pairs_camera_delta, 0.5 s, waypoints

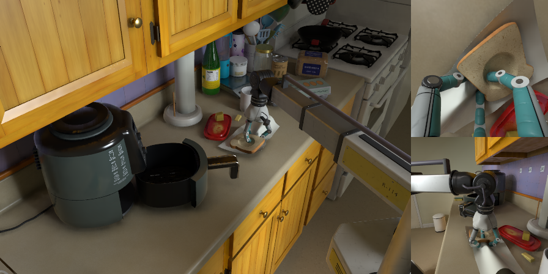R 188 3 1492, -8 87 50, -97 -18 16, 37, tips 0 -28 143, 21 11 144, -24 15 143. Camera 881, 0 -81 -58

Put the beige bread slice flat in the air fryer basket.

position x=-5 y=-3 z=-3 rotation rx=-4.3 ry=-2.8 rz=+4.0 grip=-5 thumb thumb_x=+0 thumb_y=+2 thumb_z=+0 index index_x=-2 index_y=-1 index_z=+0 middle middle_x=+2 middle_y=-3 middle_z=+1
